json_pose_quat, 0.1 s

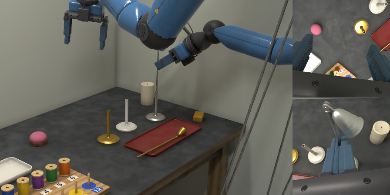R 544 -179 198, 78 20 -59, 25 -97 0, 3. L 620 96 313, 15 -4 -99, -84 -53 -11, 94. Camera -391 1089 667, 58 -74 -35, -78 -62 2
{"right": {"position": [0.544, -0.179, 0.198], "rotation": [0.058, -0.884, -0.114, -0.449], "gripper": 0.003}, "left": {"position": [0.620, 0.096, 0.313], "rotation": [0.020, -0.872, 0.484, -0.073], "gripper": 0.094}}

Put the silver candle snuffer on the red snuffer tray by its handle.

{"right": {"position": [0.543, -0.177, 0.234], "rotation": [0.052, -0.887, -0.119, -0.444], "gripper": 0.000}}
